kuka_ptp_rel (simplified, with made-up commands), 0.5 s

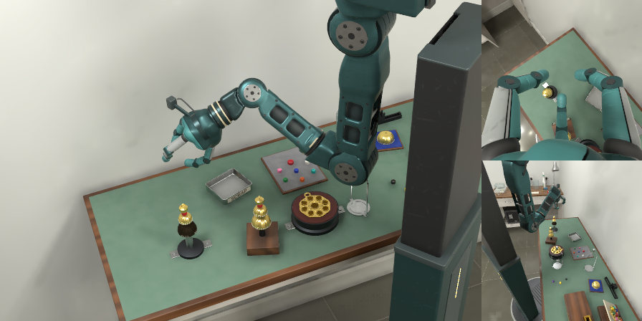R joints -7 -4 128 45 -72 102, 475 137 1097, 62 17 -76, -11 -95 -30, 49, tips 0 -33 153, 29 16 153, -29 16 152. Torso joints 842. Base. Camera -452 1084 2179, 47 -60 -65, -82 -56 -8

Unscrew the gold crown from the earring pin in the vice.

PTP_REL {A1 -9.05, A2 4.32, A3 -2.76, A4 -17.31, A5 -0.94, A6 26.45}
GRIP(50.2)
